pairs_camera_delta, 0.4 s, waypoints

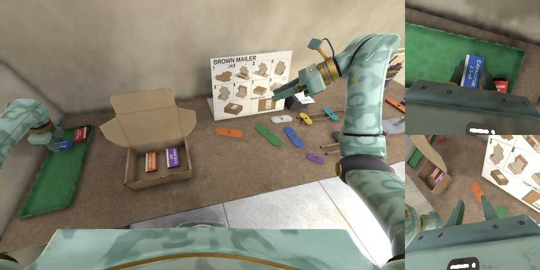R 260 -141 472, -66 27 70, 43 -63 65, 39. L -640 47 599, -30 61 74, -22 -79 57, 35. Base. Head 0 54. Camera 568, 0 -58 -81

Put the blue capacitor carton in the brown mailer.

R: position x=+0 y=+0 z=+0 | L: position x=+32 y=-13 z=-47 rotation rx=+0.0 ry=+3.8 rz=+5.2 grip=-4 | base forward=+0 left=+0 turn_left=+0.0 | head pan=+0.1 tilt=+0.0
